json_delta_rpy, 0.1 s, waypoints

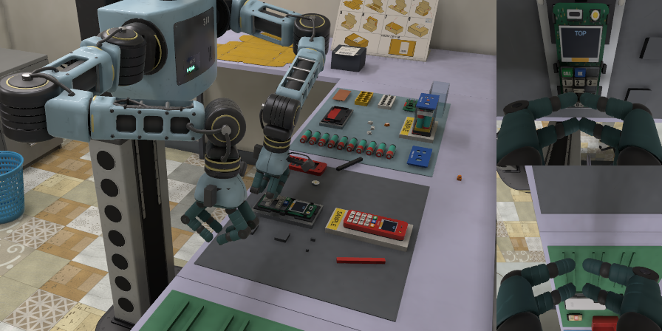R 372 -418 927, 0 -12 -99, 100 0 0, 7, tips 19 -12 110, 19 12 109, -19 12 109, -19 -12 109. L 344 -98 833, -12 1 -99, 0 -100 -1, 2, tips 19 8 110, 19 -10 111, -19 -7 109, -19 6 109. Base. Camera 713 -1099 1492, -34 81 -48, 92 39 0

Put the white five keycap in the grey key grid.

{"right": {"position": {"x": 0.0, "y": 0.2, "z": 0.2}, "rotation": {"roll": -0.1, "pitch": -0.1, "yaw": 0.5}, "thumb": {"thumb_x": 0.0, "thumb_y": -0.8, "thumb_z": -0.3}, "index": {"index_x": 0.0, "index_y": 0.1, "index_z": -0.1}, "middle": {"middle_x": 0.0, "middle_y": -0.5, "middle_z": -0.2}, "ring": {"ring_x": 0.0, "ring_y": 0.5, "ring_z": -0.1}}, "left": {"position": {"x": 0.8, "y": -1.8, "z": -4.0}, "rotation": {"roll": 0.0, "pitch": -0.1, "yaw": 0.2}, "grip": 0.00, "thumb": {"thumb_x": 0.0, "thumb_y": -3.3, "thumb_z": -2.0}, "index": {"index_x": 0.0, "index_y": 5.5, "index_z": -3.3}, "middle": {"middle_x": 0.0, "middle_y": 1.1, "middle_z": -0.4}, "ring": {"ring_x": 0.0, "ring_y": -1.9, "ring_z": -1.0}}, "base": {"forward": 0.4, "left": 0.2, "turn_left": 0.0}}
